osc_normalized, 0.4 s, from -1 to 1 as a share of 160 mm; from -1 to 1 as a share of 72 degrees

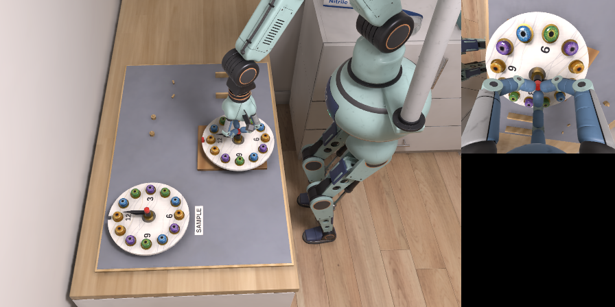R 408 193 99, 0 0 -100, 97 -24 0, 8, tips 0 -13 133, 10 6 132, -10 6 132. Base. Camera 469 1031 1126, -3 -59 -81, -100 4 0

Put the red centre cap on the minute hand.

[0.008, -0.029, -0.042, 0.000, 0.000, 0.000, 1.00, 0.000, 0.000, 0.000, 0.000, 0.000, 0.000, 0.000, 0.000, 0.000, 0.000, 0.000, 0.000]
